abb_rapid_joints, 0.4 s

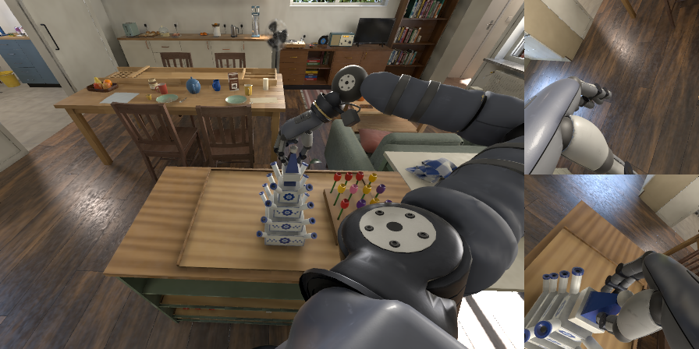R joints 67 112 -61 119 123 -62 -38, 350 -427 361, 0 0 -100, 74 67 0, 20, tips 15 28 125, 24 63 125, 7 64 125, -10 43 56, -22 42 51. L joints 81 58 -48 110 69 -98 41, 534 295 454, 0 0 -100, -100 0 0, 96, tips 15 12 123, 21 -106 124, 4 -106 125, -13 -107 122, -28 -104 102. Torso joints 830. Base. Head -46 43. Camera 108 -59 707, 51 -52 -68, -72 -70 0
T_ROB_R: MoveAbsJ [67.1,112.2,-61.4,119.0,122.7,-61.8,-38.2], vmax, fine, tool0;
T_ROB_R: g_MoveTo 20.3;
T_ROB_R: Set_thumb [15.2,28.2,124.6];
T_ROB_R: Set_index [24.2,63.5,125.2];
T_ROB_R: Set_middle [7.2,63.5,125.0];
T_ROB_R: Set_ring [-9.9,42.5,56.0];
T_ROB_R: Set_little [-21.8,41.6,51.3];
T_ROB_L: MoveAbsJ [80.6,58.4,-47.5,109.6,69.0,-97.9,41.0], vmax, fine, tool0;
T_ROB_L: g_MoveTo 96.0;
T_ROB_L: Set_thumb [15.1,12.0,123.1];
T_ROB_L: Set_index [21.1,-105.7,124.2];
T_ROB_L: Set_middle [4.0,-106.2,125.3];
T_ROB_L: Set_ring [-12.5,-106.9,121.5];
T_ROB_L: Set_little [-28.1,-104.4,102.2];
Set_torso [829.8];
Set_base [0.0,0.0,0.0];
Set_head [-45.8,43.0];

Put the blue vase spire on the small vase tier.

T_ROB_R: MoveAbsJ [66.9,113.2,-63.0,120.7,121.1,-58.5,-38.3], vmax, fine, tool0;
T_ROB_R: g_MoveTo 5.9;
T_ROB_R: Set_thumb [17.7,54.1,115.1];
T_ROB_R: Set_index [21.4,50.7,120.4];
T_ROB_R: Set_middle [6.0,49.5,119.1];
T_ROB_R: Set_ring [-10.4,42.1,56.4];
T_ROB_R: Set_little [-21.2,40.7,52.1];
T_ROB_L: MoveAbsJ [80.6,58.3,-47.5,109.6,69.0,-97.9,41.0], vmax, fine, tool0;
Set_head [-45.7,43.0];
